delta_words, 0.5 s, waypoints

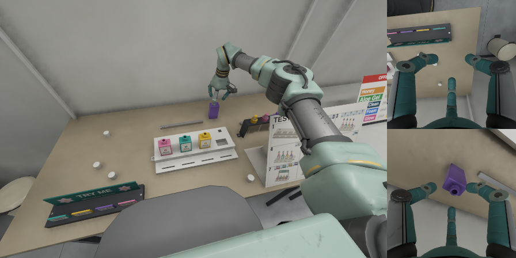R 126 444 626, -3 99 14, -99 -1 -14, 62, tips 0 -39 146, 33 20 146, -34 20 147. L -513 301 128, 0 100 -1, -80 0 -60, 58, tips 0 37 147, 32 -18 146, -33 -18 147. Base. Head -12 48. Camera 1400, 0 74 67, 100 0 0

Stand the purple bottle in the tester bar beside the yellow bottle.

R down 46 tipaway 0 open 1t500500500i500500500m500500500 L left 1 open 1t500500499i501501500m499500500 B500500500
